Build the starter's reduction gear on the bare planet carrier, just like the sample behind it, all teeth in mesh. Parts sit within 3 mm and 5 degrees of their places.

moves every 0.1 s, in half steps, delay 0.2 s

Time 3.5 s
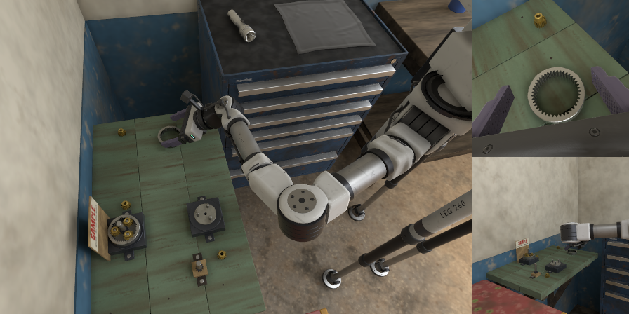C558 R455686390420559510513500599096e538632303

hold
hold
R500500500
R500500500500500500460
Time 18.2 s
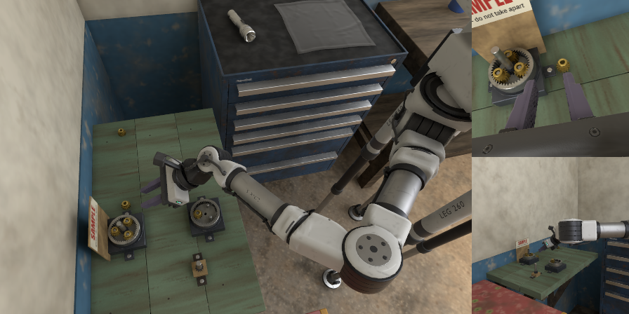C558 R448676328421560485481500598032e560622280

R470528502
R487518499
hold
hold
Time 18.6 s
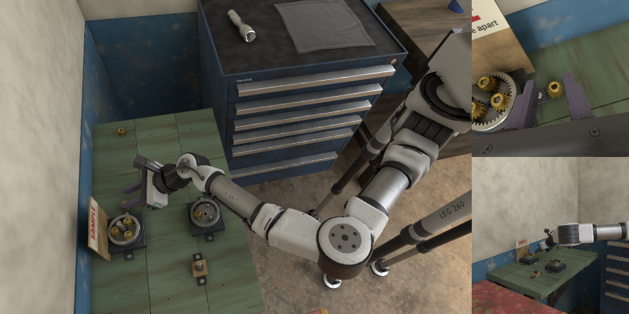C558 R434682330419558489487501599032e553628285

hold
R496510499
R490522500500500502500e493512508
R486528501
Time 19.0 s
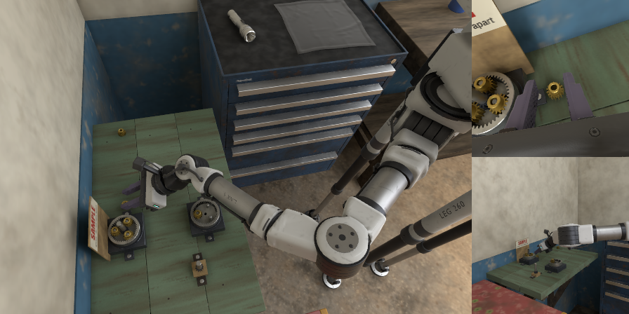C558 R433684330419558489487501599032e553628285

R487522499
R494514499
hold
R500500500
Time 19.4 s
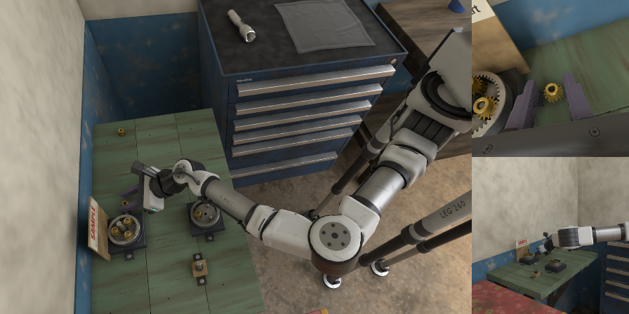C558 R431688330418557489487500599032e551631287

R500500500500500500468
hold
hold
hold
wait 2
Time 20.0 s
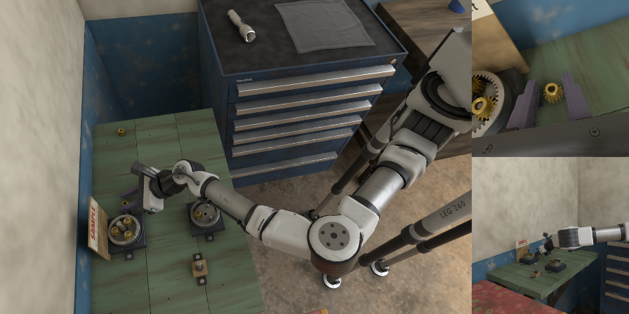C558 R431689330418557489487500599022e551632287

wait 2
R504486499
R510472498
R529456494
R553450491e538466465
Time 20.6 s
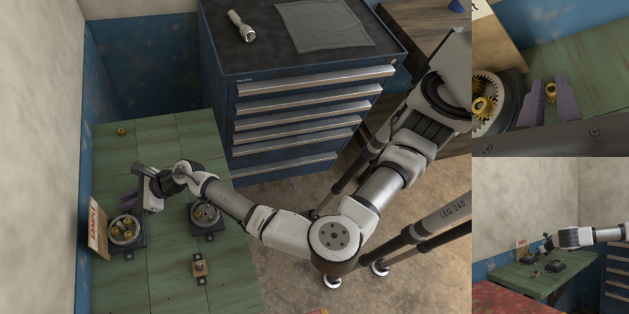C558 R431688330418557489487500599015e552631287

R576448484500498500500e556458454
R590454481500496500500e563462450
R600462479500494500500e570472455
R602464479500494500500e573472458
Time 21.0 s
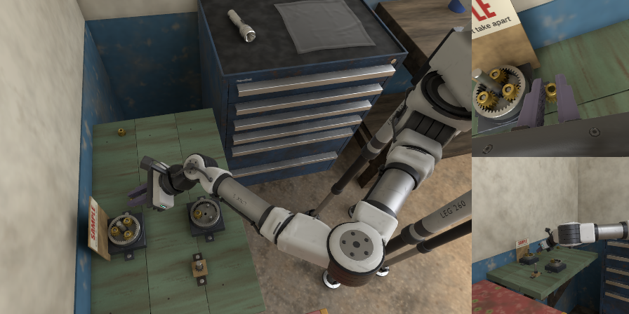C558 R438680328418557489487500599015e559625281

R604474480500494500500e576480462
R604476480500494500500e578480465
R606484480500492500500e579486469
R604490478e584490472
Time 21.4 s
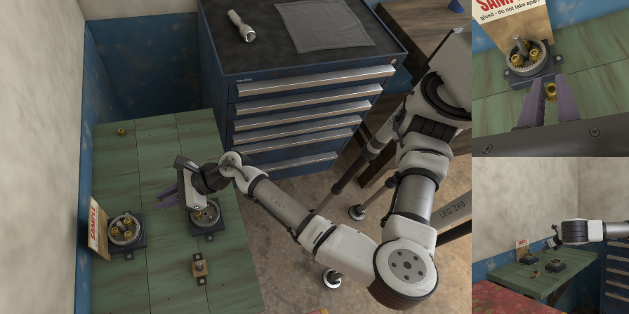C558 R461671324419557486483500599015e574619271

R598504481500496500500e581500477
R587516484e574504482
R559524490e551512489
R531530493500498498500
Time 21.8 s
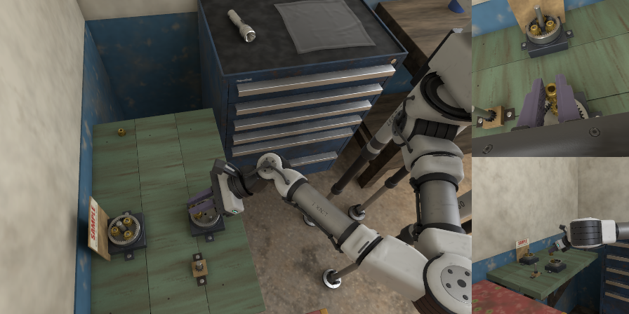C558 R482670320419556483479500598015e591617265

R510522498
hold
hold
hold
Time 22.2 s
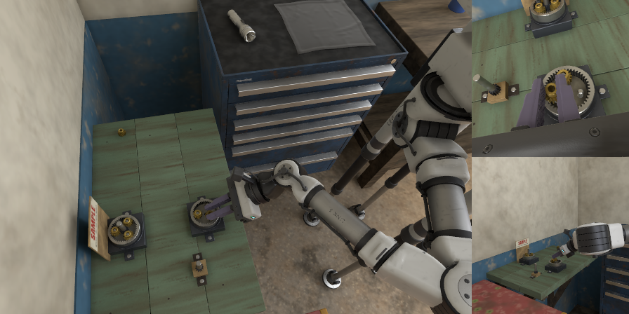C558 R491675318420557482478501598015e597620264

R500500500
R500502500502502500500
R500506500
R500508500
R500510500
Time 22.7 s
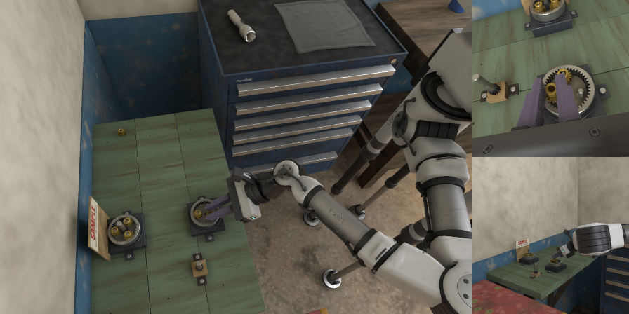C558 R491675318420557482478501598015e597620264

R500510500
R500510500
R500512500
R500510500
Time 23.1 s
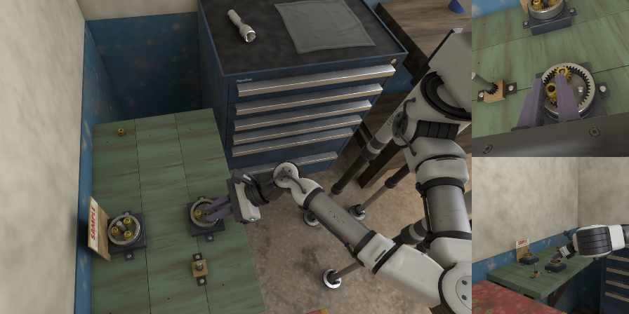C558 R491677318420557483479500598015e598622264

R500510500
R500510500
R500510500
R500508500
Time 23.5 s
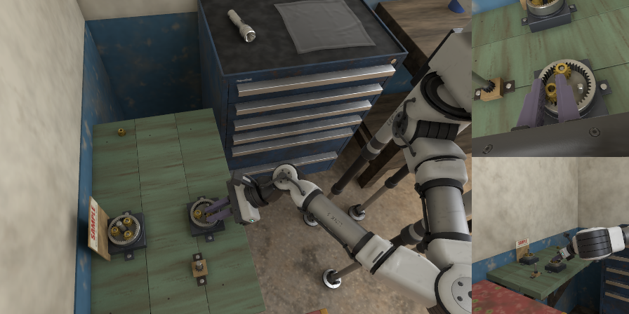C558 R491679318420557483479500598015e598624264

hold
hold
R500502500500500500511
hold
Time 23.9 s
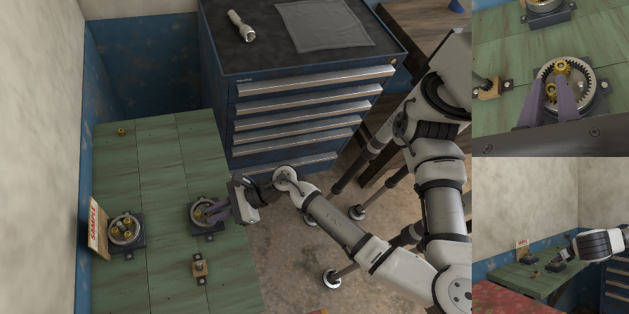C558 R491680318420557483479500598015e598625264

hold
hold
hold
hold
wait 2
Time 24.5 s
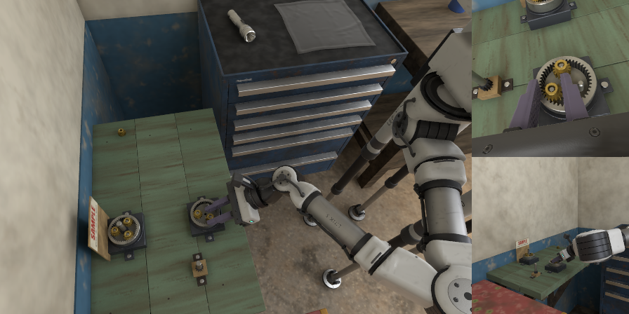C558 R491681318420557483479500598026e598625264

R499486506
R497470517e482476502
R479462537e453476508
R457464558500502500503
R436474575500504498500
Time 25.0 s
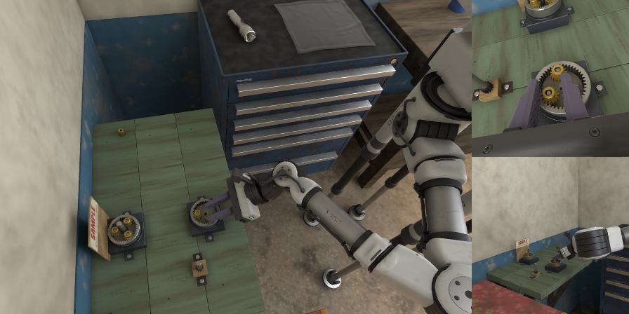C558 R490677320420557483479500598026e597623264

R427482581500508498500
R424486584500510500500
R422490584500512500500
R420496584500514500500
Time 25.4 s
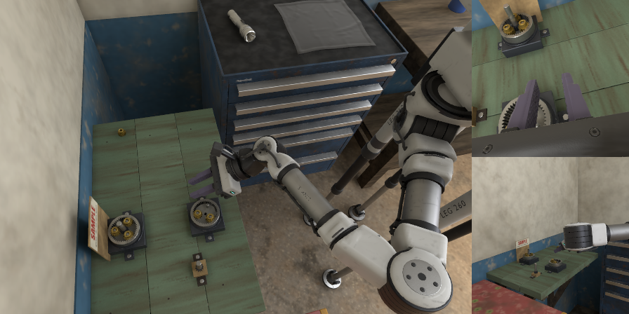C558 R477672335420558486483500599029e578622269

R420498584500514500503
R420502584500514500500
R419504582500514500500e421482564
R419506580500514500500e428480564
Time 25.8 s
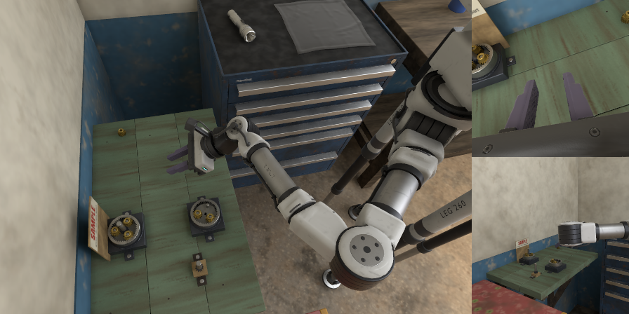C558 R461671353419558493492500600032e560625280

R419506580500514500500e433490569
R419512580500516498500
R418514579500514498500
R418520577500512500500
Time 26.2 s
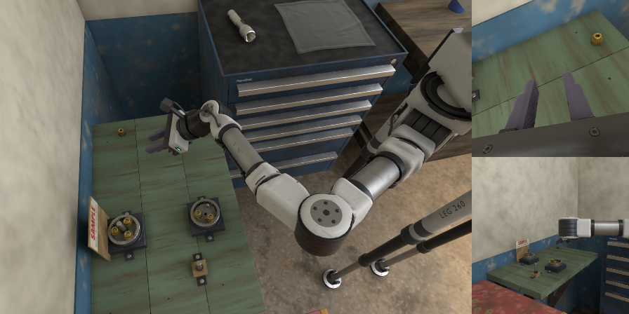C558 R444672370419559501501500600032e544623294

R418524575500510500500
R422532567500508500500
R430534556500506500500e466520579
R449538537e478520560
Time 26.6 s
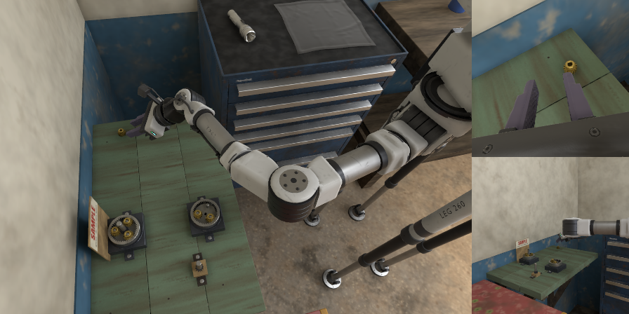C558 R427676386420560507509501600032e533626311

R469532519e487518537
R487522505e494514518
hold
hold
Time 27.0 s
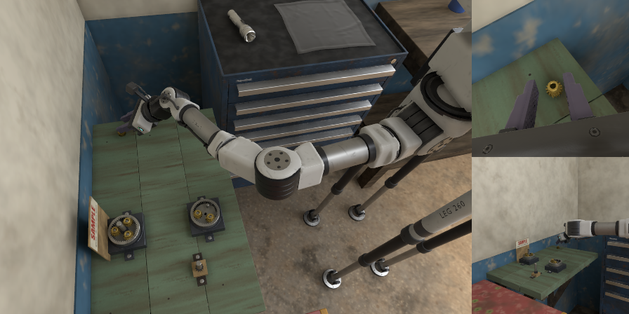C558 R418683393420560509511501599032e528630324

R500500498
R498502498
R492512500500500502500
R488522502
R486526503
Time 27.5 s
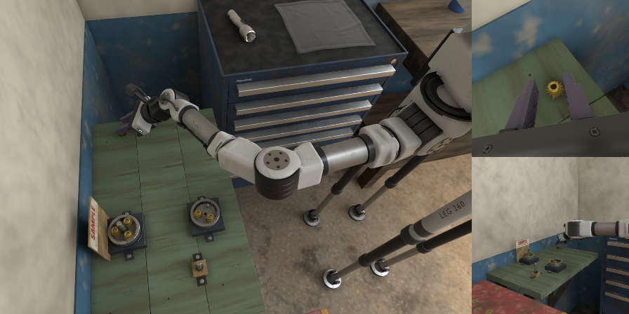C558 R418683392420559509511501599032e527631324

R486522501
R492516500
hold
R500500500
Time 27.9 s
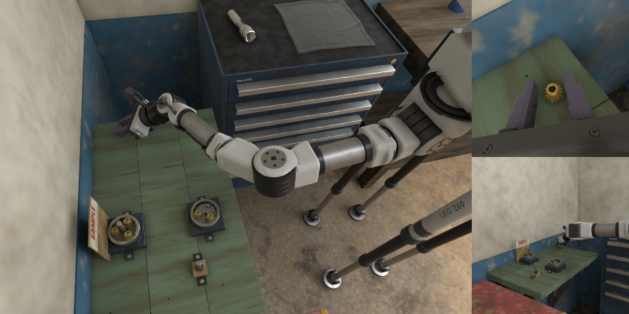C558 R415688393420559509511501599032e527634327

R500498500500500502468
hold
R500500500500500500500
R500500500
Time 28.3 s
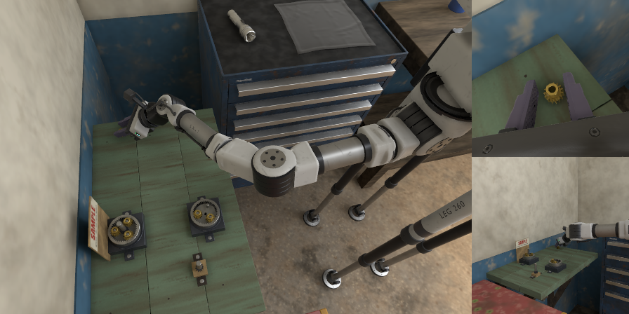C558 R415689393419558509511501599032e527635327

hold
hold
hold
hold
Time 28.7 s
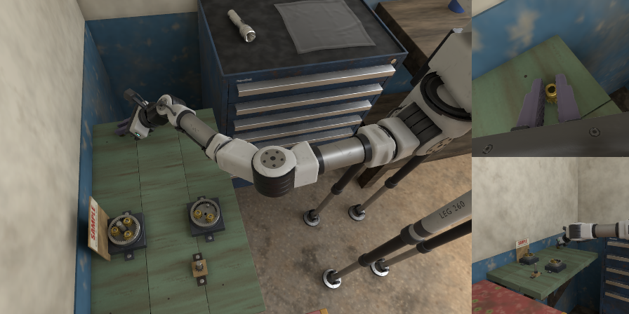C558 R415689393419558509511501599015e527635327

R504486497
R509472492
R528456476
R546452458
R563452442500498500500e535466413
R574458433e544462407
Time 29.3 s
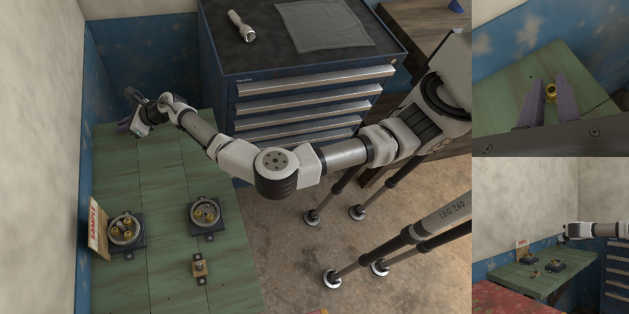C558 R417684391419558509511501599015e528632323

R581466428500496500500e549468410
R582470425
R580472426500494500500
R582476425
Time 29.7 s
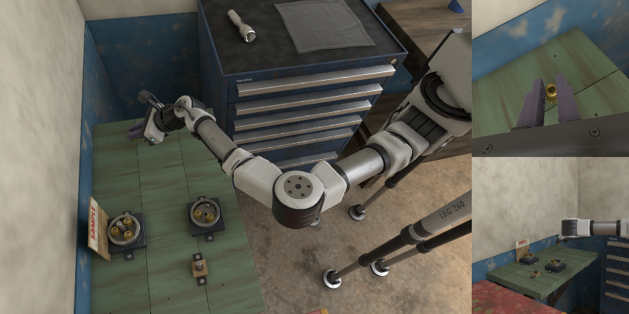C558 R432675378419558508510501600015e536625305

R583480427500494500500e572478424
R582484425e573478431
R584488425500494498500e578478434
R584488423500494498500
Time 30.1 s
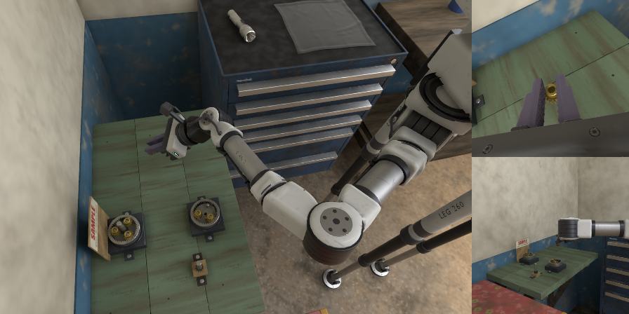C558 R448670363418558505506501600015e550622288

R584494423500494500500
R584496423500496500500e601490444
R584500425500496500500e606486449
R582506425e608490459
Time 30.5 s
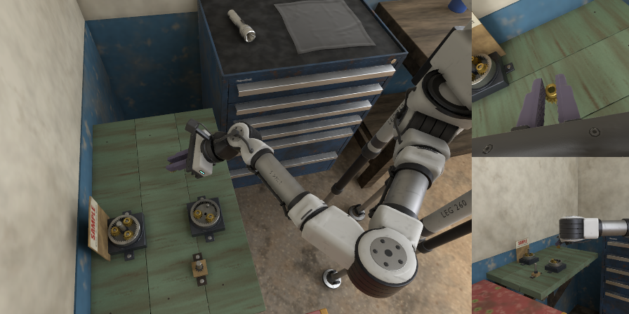C558 R463668349419558502503501600015e567619275

R577516431500498500500e607500465
R567524441500498500500
R545530462
R522532479
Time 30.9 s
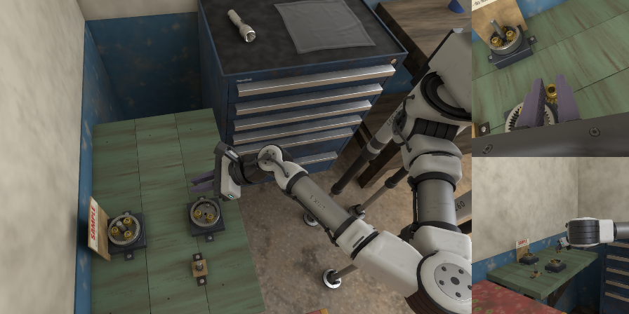C558 R482669332419558500501501600015e589617266

R507522492
hold
R500502500
hold
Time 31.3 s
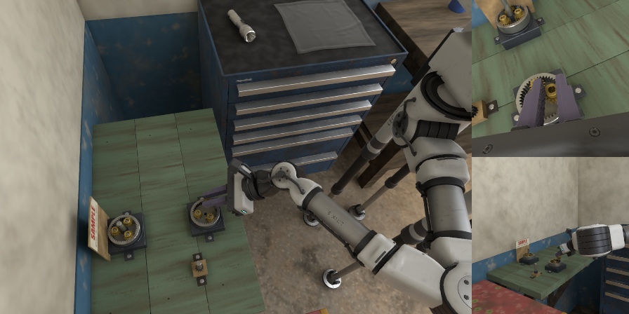C558 R488675327419558499500501600015e598621264

hold
hold
R500502500500500498500
R500506500
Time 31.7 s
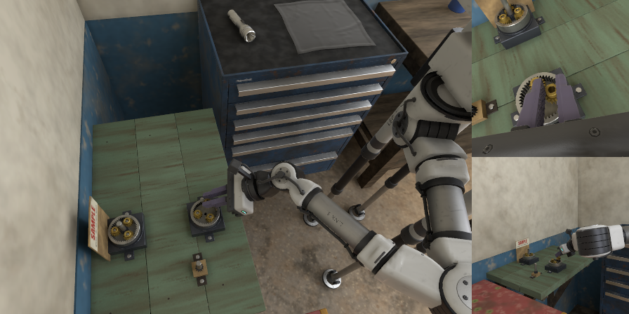C558 R488675327419558499500501600015e598622264

R500508500
R500510500
R500510500
R500510500
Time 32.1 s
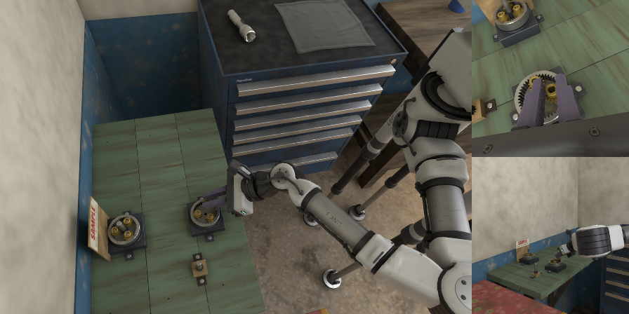C558 R488676327419559499500501600015e597622264

R500510500
R500510500
R500510500e498504500
R500510500e498502500
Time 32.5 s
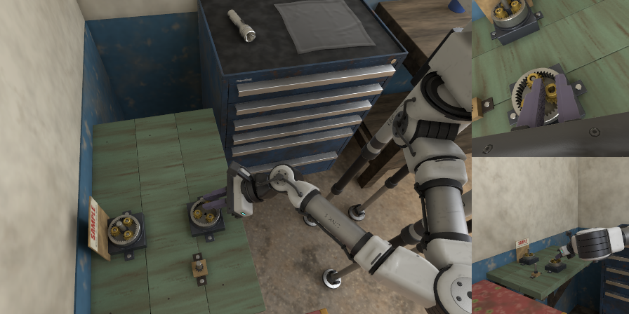C558 R488678327419559499500501600015e597624264

R500510500
hold
hold
R500502500500500500511
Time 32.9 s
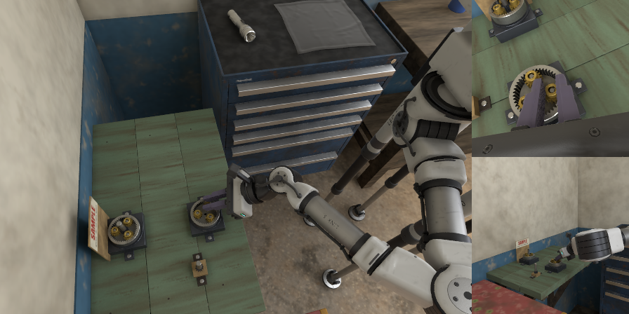C558 R488680327419559499500501600015e597625264

hold
hold
hold
hold
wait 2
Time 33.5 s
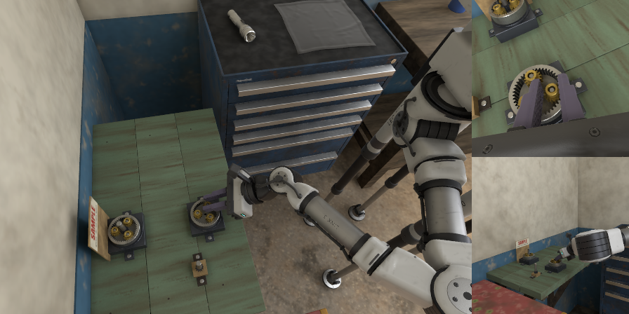C558 R488681327419559499500501600026e597625264

hold
R505486495
R507474484500498500500
R507464458500492500500
R504466434500484500503e540464494
R501470418500476502500e536472496
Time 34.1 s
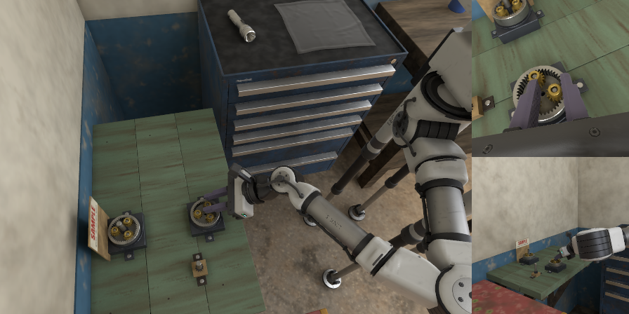C558 R489678326419559499500501600026e599623264

R500476412500470502500e528484498
R497482409500466502500e516494501
R495488409500466500500
R494498411500470500500
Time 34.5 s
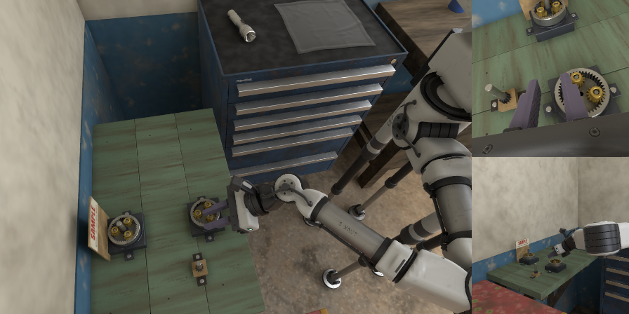C558 R489672310420558487484501599028e606618263

R491504420500478500500e512506498
R492516444500488502500e508508498
R491520469e502512500
R496518489498498500500e496516501
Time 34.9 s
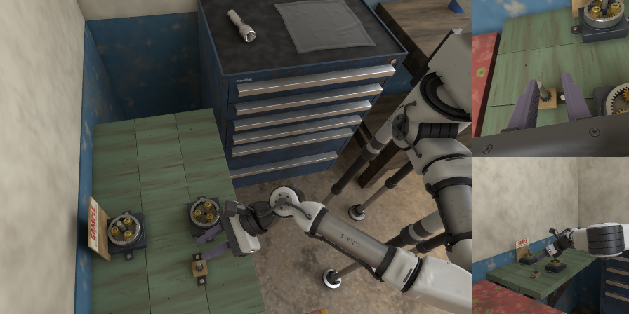C558 R488671292424558471465500594029e608619263

hold
hold
hold
R498510498
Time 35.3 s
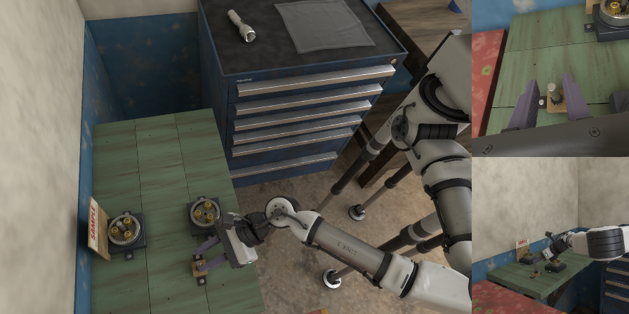C558 R487674288424557469462501593029e608621263

R493524495
R489534494502500500500
R489538494
R489534494
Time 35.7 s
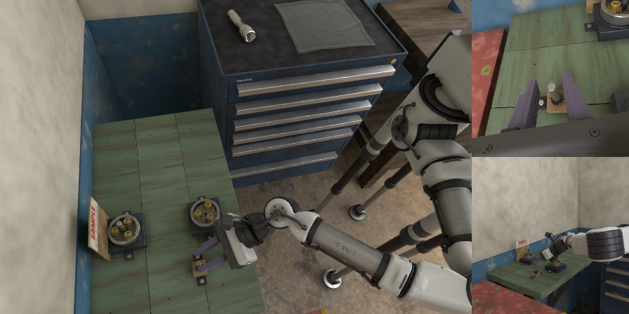C558 R486676288424557469462501593029e608622263

R491526496
hold
R500504500
Re496492501
